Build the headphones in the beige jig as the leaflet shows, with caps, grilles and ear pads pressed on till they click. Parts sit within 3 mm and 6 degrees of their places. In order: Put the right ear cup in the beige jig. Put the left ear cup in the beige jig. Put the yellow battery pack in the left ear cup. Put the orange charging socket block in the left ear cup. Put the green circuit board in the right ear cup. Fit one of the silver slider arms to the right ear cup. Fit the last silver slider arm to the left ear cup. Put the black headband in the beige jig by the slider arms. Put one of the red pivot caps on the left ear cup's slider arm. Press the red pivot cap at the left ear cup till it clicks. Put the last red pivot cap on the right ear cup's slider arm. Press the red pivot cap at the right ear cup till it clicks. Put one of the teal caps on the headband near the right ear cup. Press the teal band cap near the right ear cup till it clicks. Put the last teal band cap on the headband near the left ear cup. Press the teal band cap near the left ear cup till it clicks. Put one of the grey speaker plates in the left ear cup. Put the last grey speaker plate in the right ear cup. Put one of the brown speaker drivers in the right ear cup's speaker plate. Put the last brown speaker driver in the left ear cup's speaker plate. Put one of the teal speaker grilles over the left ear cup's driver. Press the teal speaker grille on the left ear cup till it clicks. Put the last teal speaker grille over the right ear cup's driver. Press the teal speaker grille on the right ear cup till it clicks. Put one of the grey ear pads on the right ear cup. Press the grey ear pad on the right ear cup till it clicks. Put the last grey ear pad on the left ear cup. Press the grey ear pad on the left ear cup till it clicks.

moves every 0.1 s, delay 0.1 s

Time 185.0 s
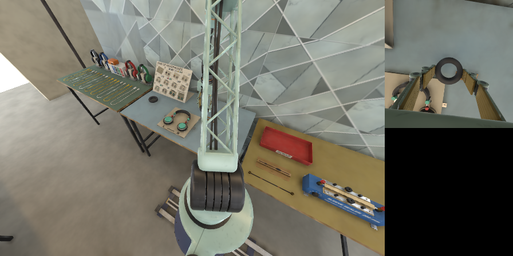C549 R522674458501600502586500448091e518485398

R452495455
R452496455
R453496456
R455496458
R458499461
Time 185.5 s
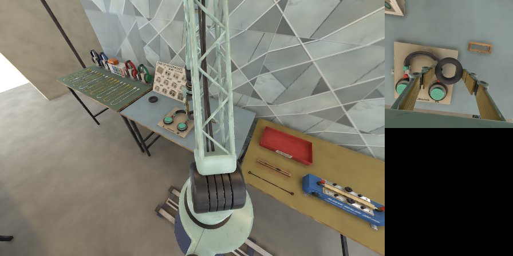C549 R497671435501600502586500448091e500477389

R462501465
R468505472
R476508478
R487511488
R496511496
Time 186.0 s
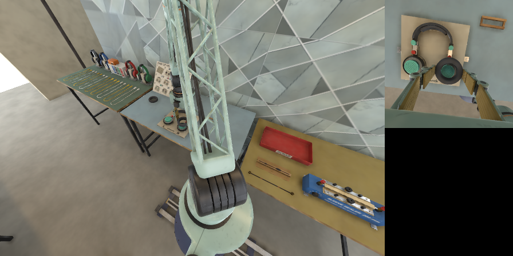C549 R480673420501600501586499449091e488476385

R500507501
hold
hold
hold
R500504500
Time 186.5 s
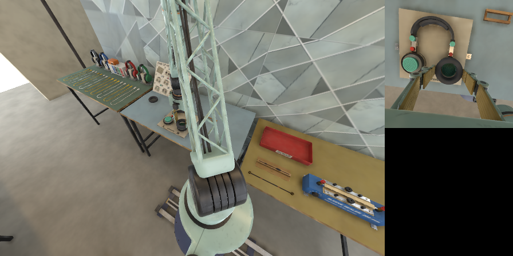C549 R480675419500600500586500448091e488478387

R499507499
R499509499
R500508499
R500507500
R500506501
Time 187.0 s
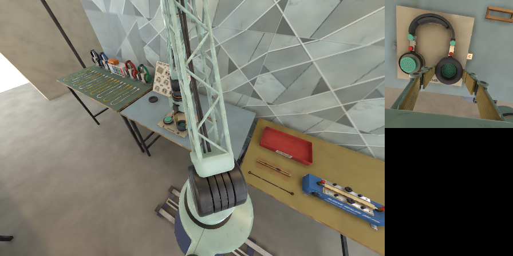C549 R480679419500600500586500449091e487481390

R500504500
hold
hold
R500502500500500500510
R500502500500500500508
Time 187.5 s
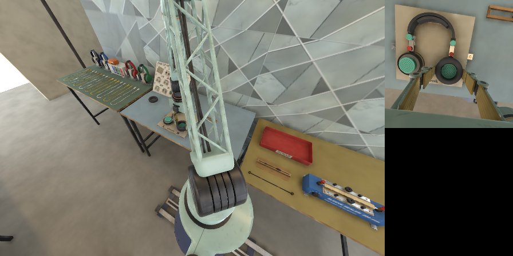C549 R480680419500600500586500448091e487481391

hold
hold
R500499500
R500493500
R500486500
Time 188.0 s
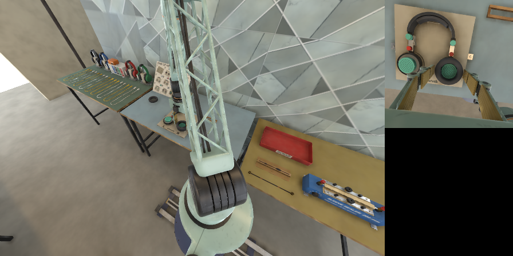C549 R480680419500600500586500448099e487481390

R500483500
R501486501
R501493501
hold
hold
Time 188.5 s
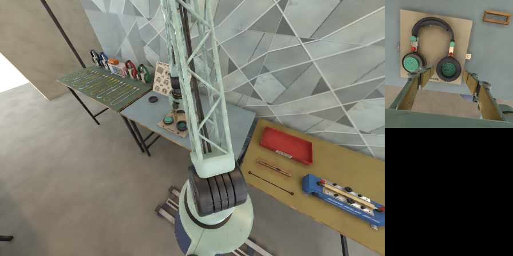C549 R480674419500600500586500448099e489476386

R500500500500500500463
hold
hold
hold
hold
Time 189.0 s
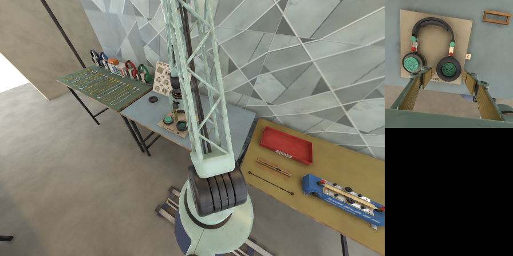C549 R480674419500600500586500448079e489476386

hold
R500501500
R500504500
R500507500
R500510500
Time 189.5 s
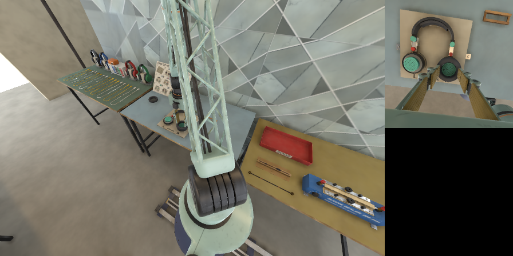C549 R480675419500600500586500448062e489477387

R500512500
R500515500
R500517500
R500517500
hold
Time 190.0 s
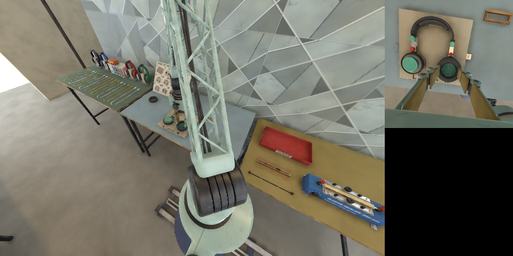C549 R480676420500600500586500448064e488478388

R500513500
R500509500
R500505500
R500503500
R500502500
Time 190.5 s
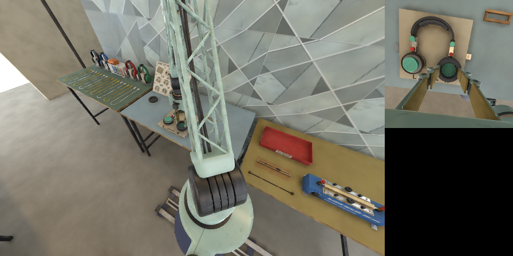C549 R480675420500600500586500448062e488477387

hold
hold
R499496500
R497490503500500500540
R488487514500500500540
R478488528500500500540
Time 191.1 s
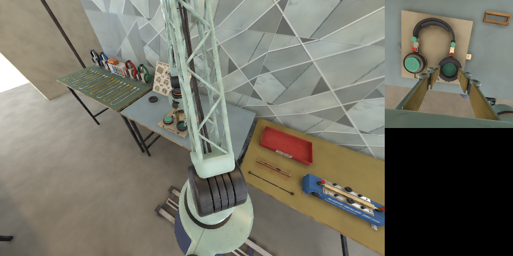C549 R478672422500600500586500448066e488476385

R468494539500500500539
R463498545
R460501550
R459503551
R458504552
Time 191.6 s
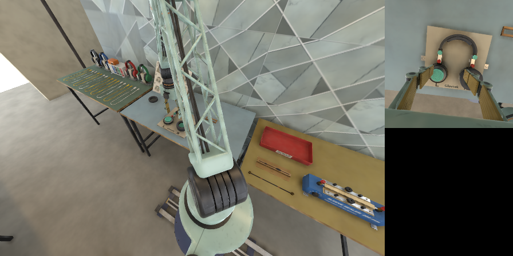C549 R459670445501600499586498448105e478484390

R458504553
R458504553
R457504553
R457505553
R457505554
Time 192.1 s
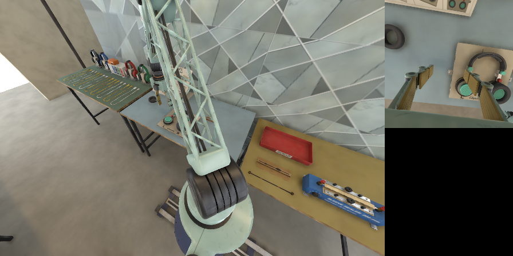C549 R437672473501600498586498448105e467500401

R458504553
R457504553
R458505552
R460506551
R462507548
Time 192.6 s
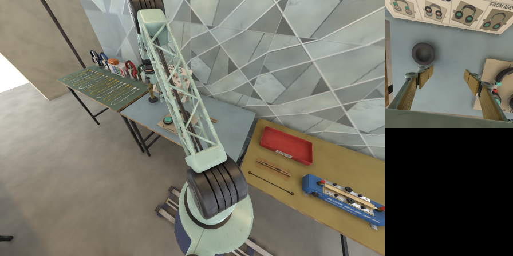C549 R415673499502600498586497448105e456523412

R465508544
R471511536
R478512528
R487512518
R494511509
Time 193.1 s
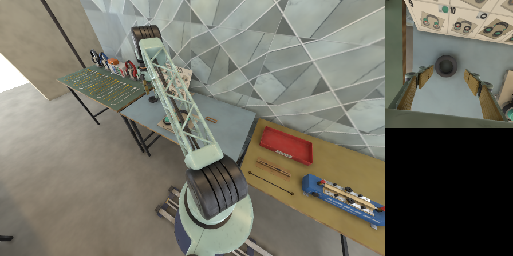C549 R402678516501600498586498448105e449547420

hold
R500503501
R500500500
hold
R500501500
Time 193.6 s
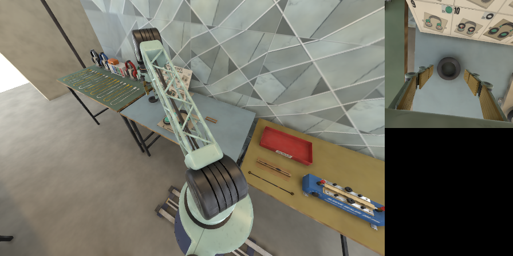C549 R402680517500600500586500448105e449546420

R500506500
R500512499
R500517499
R500518499
R500516500
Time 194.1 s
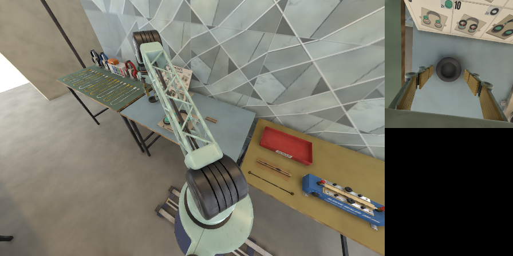C549 R402686516500600500586500448105e448550421

R500511500
R500506500
R500502500
hold
R500500500500500500483
hold
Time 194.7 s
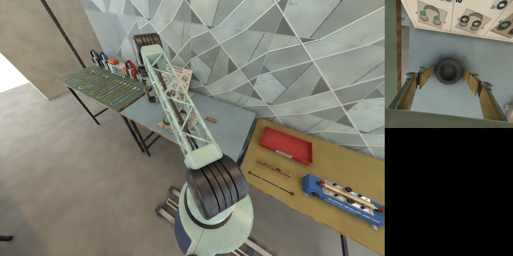C549 R402689517500600500586500448105e448551421

hold
hold
hold
hold
R500493500
R501485498
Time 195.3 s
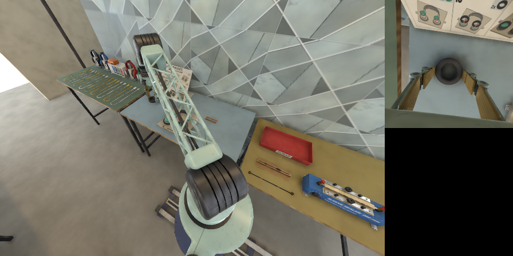C549 R402689516500600500586500448091e448551421

R507476489
R513473479
R521474466
R526480457
R531487450
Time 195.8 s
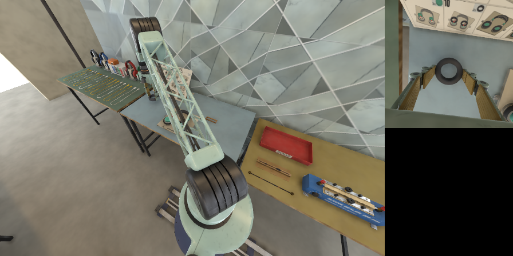C549 R408678506499600502586501448091e453527413

R533490446
R535493443
R536494442
R537494441
R537494441
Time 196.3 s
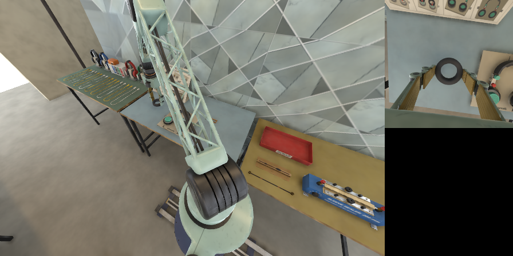C549 R425673477499600503586503448091e462501400

R535495442
R534496444
R532498448
R529500453
R524505461
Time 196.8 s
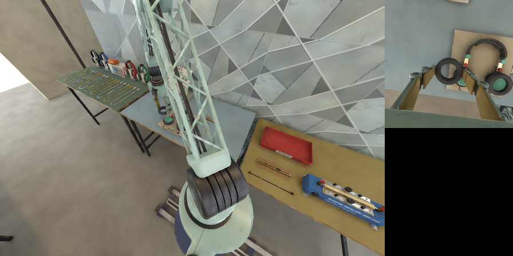C549 R443671448498600503586503448091e470485389

R519508470
R511510483
R504511494
R500508500
hold
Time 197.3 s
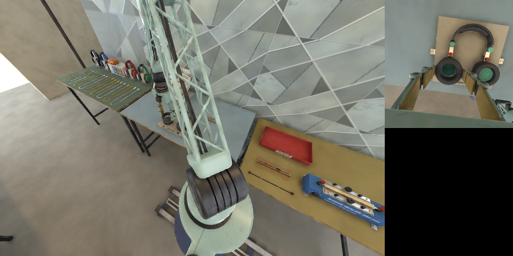C549 R450675437499600501586501448091e471485389

hold
R499504500
R499507500
R500509500
R500508500
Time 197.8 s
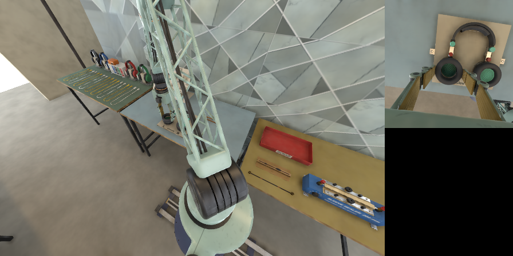C549 R450677437500600500586500448091e470487390

R500507500
R500506500
hold
R500502500
hold
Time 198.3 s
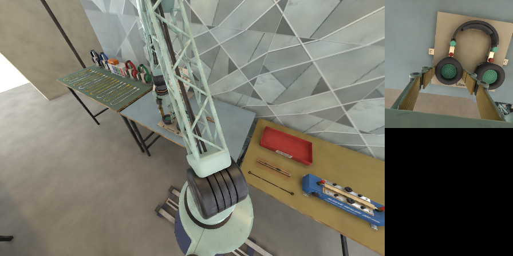C549 R450680438500600500586500448091e469488392

hold
R500502500500500500508
hold
hold
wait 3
R500495500
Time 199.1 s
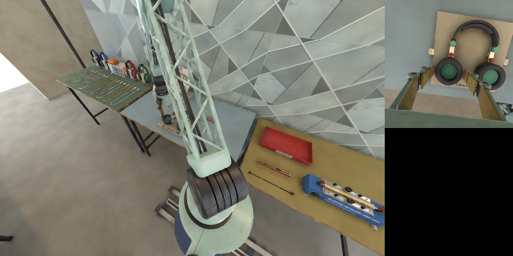C549 R450680437500600500586500448099e469488392

R500489500
R500484500
R501485500
R501489500
hold
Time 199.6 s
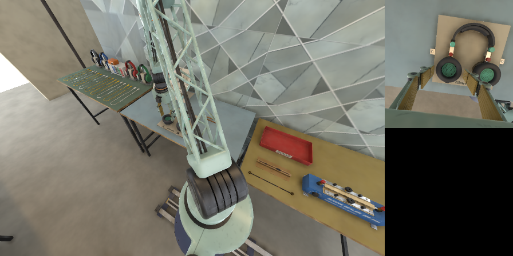C549 R450674438500600501586500448099e471484388

hold
hold
R500500500500500500463
hold
hold
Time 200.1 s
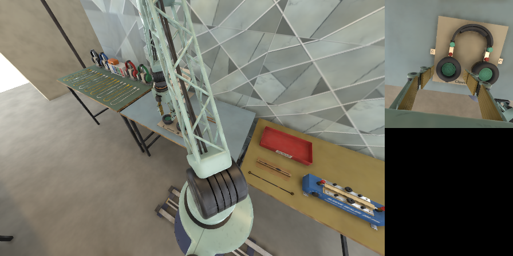C549 R450674438500600500586500448094e471484388

hold
hold
hold
R499502500
R499506500
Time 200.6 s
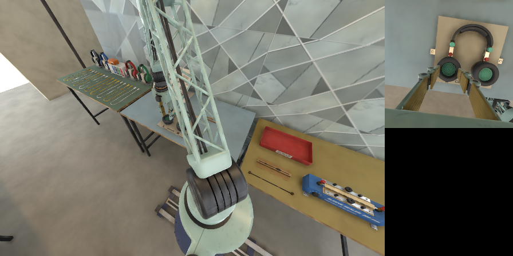C549 R450674438500600500586500448062e471484388

R500509500
R501511500
R500513500
R500516500
R500517500
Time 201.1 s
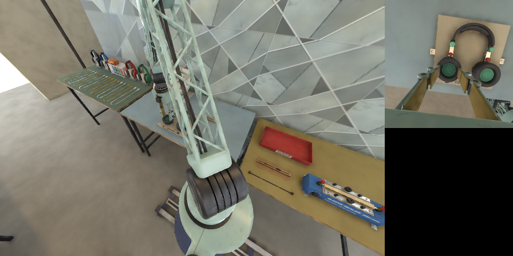C549 R449676438500600500586500448063e470485390

hold
R500515500
R500510500
R500507500
R501503500
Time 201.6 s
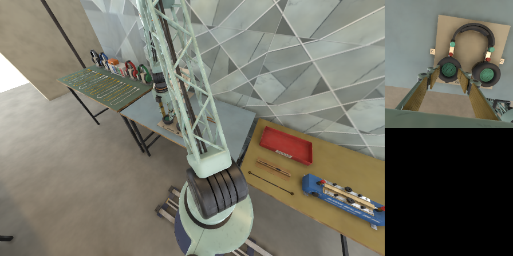C549 R449675438500600500586500448062e470485389

R501502500
hold
R500502500
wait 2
R500497500
R500490500500500500540
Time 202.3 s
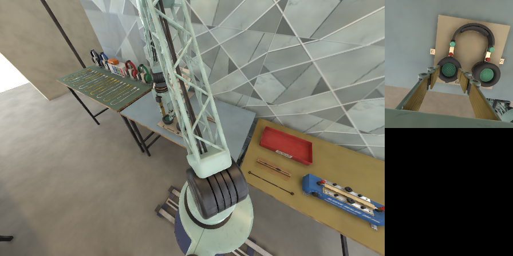C549 R450675438500600500586500448062e471485389

R500478500500500500540
R500468499500500500540
R501461496500500500540
R502459491500500500540
R504461483499500500540
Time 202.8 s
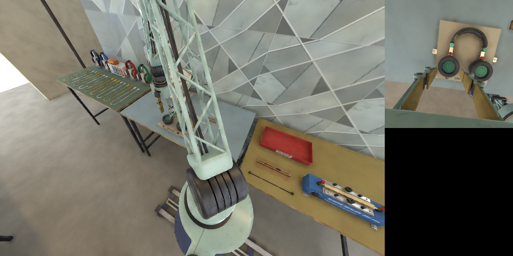C549 R450661436500600501586501448092e475474377

R505465478499500499540
R505471478499500499540
R504477481499500500540
R503485488499500500534
R502492493
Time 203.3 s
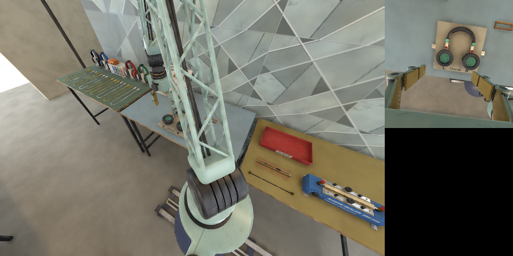C549 R452645426499600502586501449164e480462363

R501498496
hold
R500500500
hold
hold
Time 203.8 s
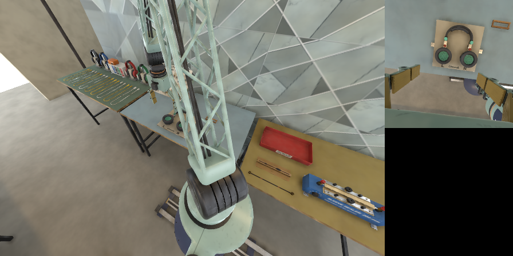C549 R452643425500600501586500449176e480462363

hold
R500500500
hold
hold
hold
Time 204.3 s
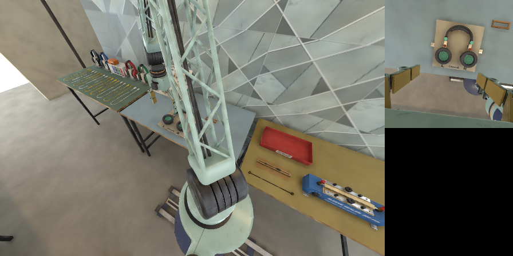C549 R452643425500600500586500448176e480462363

hold
hold
hold
hold
hold
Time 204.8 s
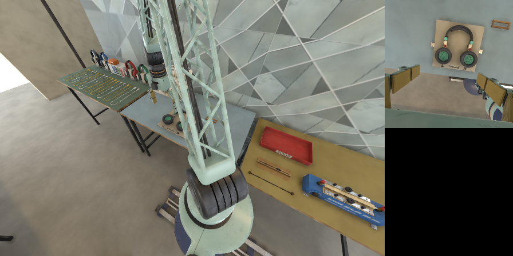C549 R452643425500600500586500448176e480462363

done
